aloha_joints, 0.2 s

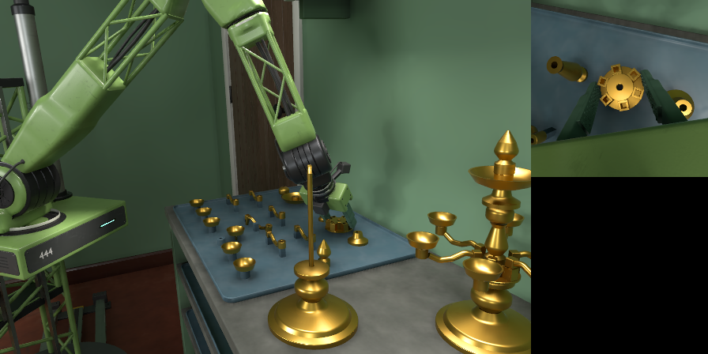R joints -11 43 115 87 33 -142, 811 280 787, 17 59 -79, 96 -29 0, 63. Torso joints 538. Base. Camera 1014 -697 1170, -37 89 -25, 93 37 -5
[-0.192, 0.757, 2.002, 1.514, 0.578, -2.486, 0.61, 0.538, 0.000, 0.000, 0.000]

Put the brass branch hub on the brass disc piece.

[-0.180, 0.715, 2.005, 1.472, 0.574, -2.415, 0.50, 0.538, 0.000, 0.000, 0.000]
